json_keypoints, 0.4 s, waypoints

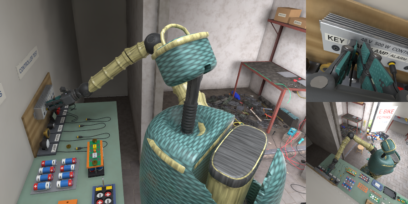R 925 39 206, 60 70 -39, 76 -65 0, 12. Base. Camera -210 544 896, 52 -69 -50, -78 -62 4
{"arm": {"points": [853.2, -45.2, 252.0, 913.1, 49.4, 205.7, 937.6, 28.3, 205.6]}, "base": [0.0, 0.0, 0.000]}

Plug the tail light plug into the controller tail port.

{"arm": {"points": [853.1, -44.3, 251.8, 905.6, 57.0, 206.4, 945.4, 22.8, 206.3]}, "base": [-0.1, 0.0, -0.001]}
